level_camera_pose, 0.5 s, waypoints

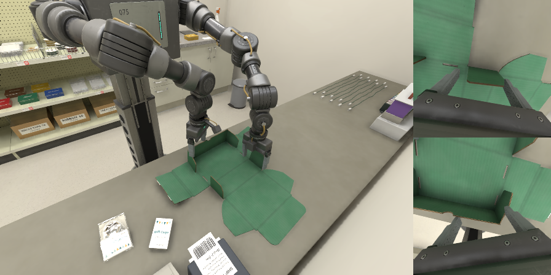R -12 545 558, 0 100 -1, -41 -1 -91, 97. L 233 594 533, 8 99 -10, 63 -13 -77, 97. Camera 630, 3 66 75, 100 -4 0
R497636389500600499459499409097 L558648383508599490563487423097

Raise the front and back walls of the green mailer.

R497639389502600501459502409098 L559644390505600495563493423097
